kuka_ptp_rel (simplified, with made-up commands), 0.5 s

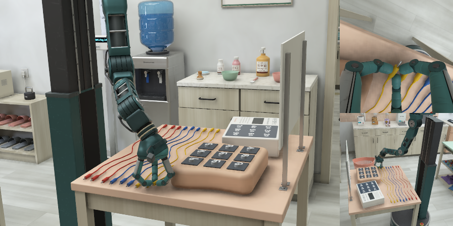R joints 55 14 65 36 -55 118, 358 -311 11, 0 0 -100, -99 14 0, 14, tips 0 -16 136, 13 7 135, -13 7 135. Torso joints 837. Base. Camera 911 -1449 552, -39 89 -24, 92 39 -4

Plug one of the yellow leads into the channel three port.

PTP_REL {A1 0.05, A2 -0.72, A3 3.76, A4 -1.13, A5 -2.53, A6 2.04}
GRIP(0.5)
SET_thumb({thumb_x 0.0, thumb_y 1.5, thumb_z 0.3})
SET_index({index_x 0.7, index_y -0.5, index_z 1.1})
SET_middle({middle_x 0.4, middle_y -1.0, middle_z 0.1})
